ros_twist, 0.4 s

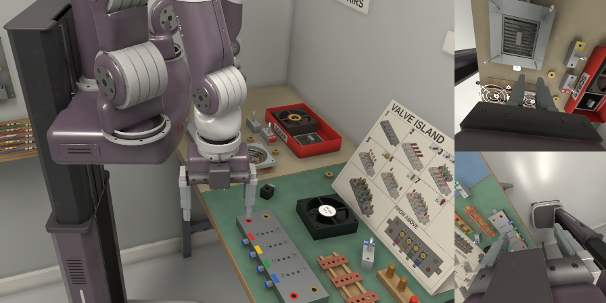R 217 -344 300, 1 0 -100, -100 -6 0, 94. L 250 354 122, 0 1 -100, 94 33 0, 24. Base. Camera 216 -926 799, 2 84 -55, 100 -1 2

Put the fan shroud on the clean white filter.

right_twist: {linear: {x: 0.002, y: -0.001, z: -0.001}, angular: {x: 0.00, y: 0.00, z: 0.00}}
right_gripper: {position: 0.094}
left_twist: {linear: {x: 0.187, y: -0.163, z: -0.011}, angular: {x: 0.01, y: 0.00, z: 0.01}}
left_gripper: {position: 0.024}
cmd_vel: {linear: {x: 0.000, y: 0.000}, angular: {z: 0.000}}
